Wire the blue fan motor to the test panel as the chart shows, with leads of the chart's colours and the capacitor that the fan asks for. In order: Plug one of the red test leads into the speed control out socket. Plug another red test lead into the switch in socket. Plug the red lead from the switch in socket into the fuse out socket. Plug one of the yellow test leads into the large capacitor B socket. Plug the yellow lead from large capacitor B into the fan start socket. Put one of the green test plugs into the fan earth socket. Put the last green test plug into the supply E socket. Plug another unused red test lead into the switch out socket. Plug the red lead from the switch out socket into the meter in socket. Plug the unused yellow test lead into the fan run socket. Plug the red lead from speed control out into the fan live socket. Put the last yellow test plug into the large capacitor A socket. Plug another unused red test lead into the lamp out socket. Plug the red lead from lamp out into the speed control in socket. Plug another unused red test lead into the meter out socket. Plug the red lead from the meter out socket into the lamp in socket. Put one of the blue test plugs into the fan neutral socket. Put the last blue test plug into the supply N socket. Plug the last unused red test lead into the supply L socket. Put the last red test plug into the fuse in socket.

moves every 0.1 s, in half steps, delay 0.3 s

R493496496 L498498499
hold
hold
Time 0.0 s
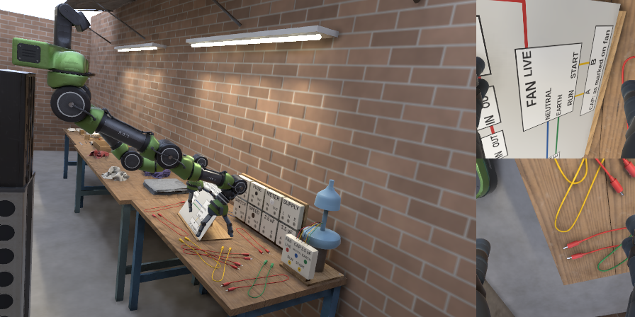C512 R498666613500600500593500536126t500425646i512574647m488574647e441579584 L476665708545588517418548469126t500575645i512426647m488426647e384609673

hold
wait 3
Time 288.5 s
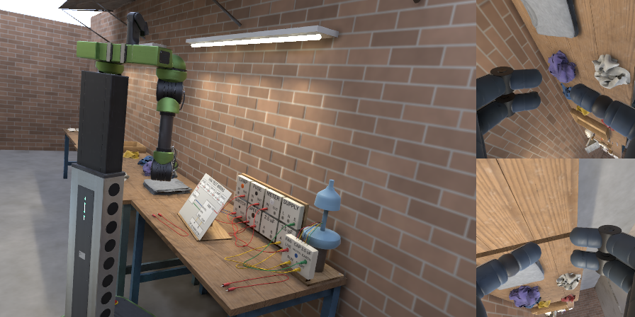C512 R409661770467590530415486449025t500479630i512520631m488520631e426615658 L310609831542566563417555498025t500521630i512480631m488480630e330616735

R522630464485482477500
R516600463485488484500
R506560472
R502530484493498497500
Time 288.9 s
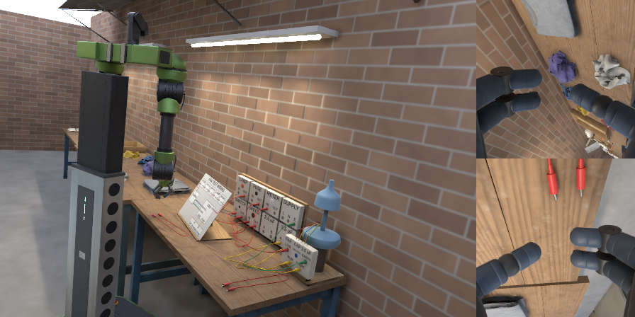C512 R410691766482597515424496436025t500479630i512520631m488520631e426616664 L310609831542566562417555498025t500521630i512480631m488480630e330616735

hold
R501500497
hold
hold
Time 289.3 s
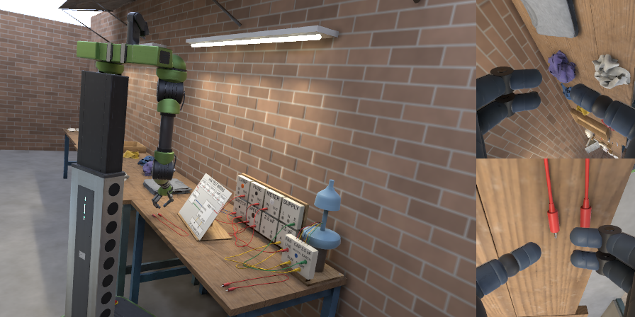C512 R411699763485598510425495434025t500479630i512520631m488520631e425616666 L310609831542566562417555498025t500521630i512480631m488480630e330616735

hold
R501514497t500504500i500496500m500497500
R501528497t500505498i500497499m500496499
R501540497500498500500t500503500i500497500m500497500
R502542499t500505497i500496498m500496498
R502540499t500500501i500499500m500499500
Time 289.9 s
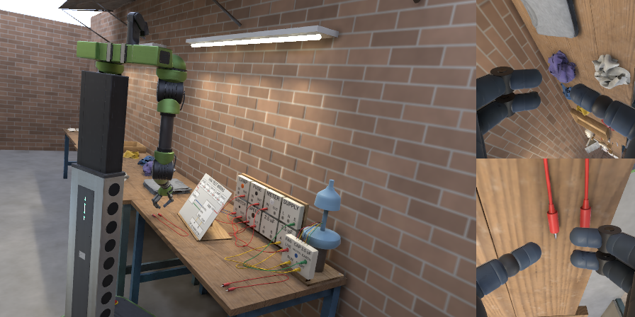C512 R411700763484598509425495434021t500480630i512519631m488519631e425616666 L310609831542566562417555498025t500521630i512480631m488480630e330616735

R501536497t500499501
R501530497i500501501m500501501
R501528497
R501526497
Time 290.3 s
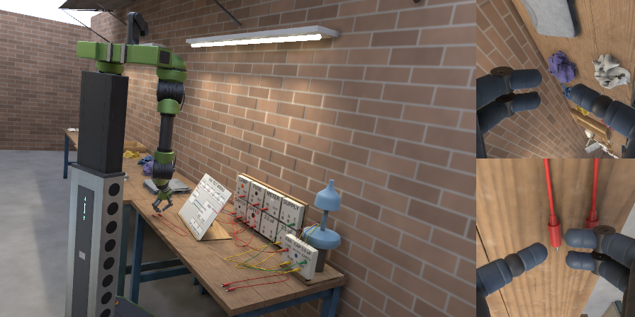C512 R412707763484598509426494433015t500484629i512516630m488516630e425616669 L310609831542566562417555498025t500521630i512480631m488480630e330616735

R501524497
hold
hold
hold
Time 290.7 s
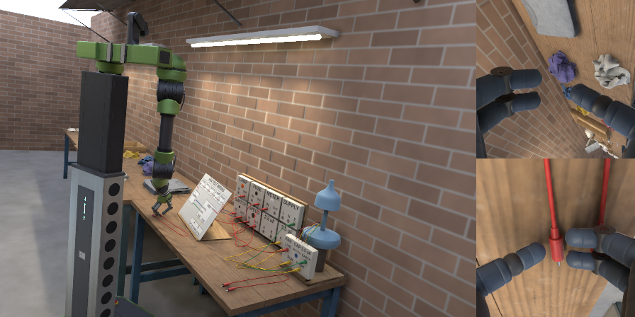C512 R412712763484598509426494433017t500483630i512517630m488516631e424616671 L310609831542566562417555498025t500521630i512480631m488480630e330616735

hold
Rt500504501i500497501m500496500
Ri500496501m500495500
Rt500505501i500496501m500495500
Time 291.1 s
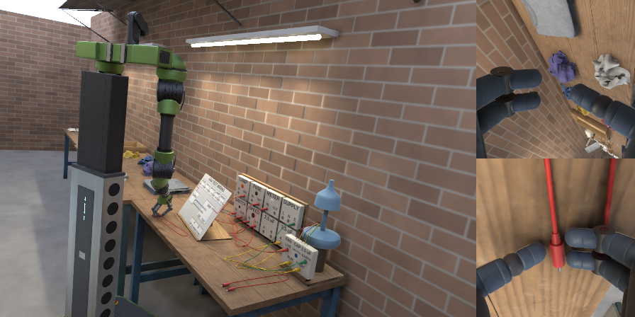C512 R412712763484598509426494433016t500483629i512516630m488516631e424616672 L310609831542566563417555498025t500521630i512480631m488480630e330616735

Rt500505500i500495500m500495500
Rt500501500i500495500m500499500
Rt500504498i500497498m500496498
Rt500512491i500491494m500490493
